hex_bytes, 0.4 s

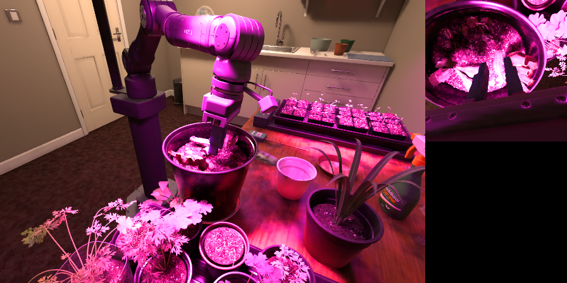R 12 257 399, -16 99 -6, -37 -12 -92, 26. Camera 476, 1 52 85, 100 -1 0

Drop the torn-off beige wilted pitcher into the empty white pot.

83C81B9357FD7B4795C37
